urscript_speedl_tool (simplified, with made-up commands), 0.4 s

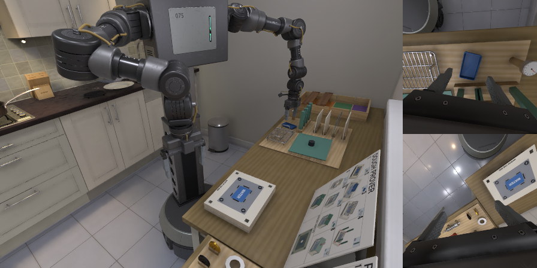R -74 410 553, 0 100 0, 86 0 50, 110. L 552 587 1289, 0 100 0, 81 0 59, 78. Base. Camera 1413, -3 47 88, 100 6 0

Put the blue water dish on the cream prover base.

right: speedl(in_tool([0.000, 0.000, 0.000, 0.00, 0.00, 0.00]), a=5)
right: rq_move(0)
left: speedl(in_tool([-0.005, 0.000, 0.048, 0.00, 0.00, 0.00]), a=5)
left: rq_move(74)
set_base([0.000, 0.000, 0.000])
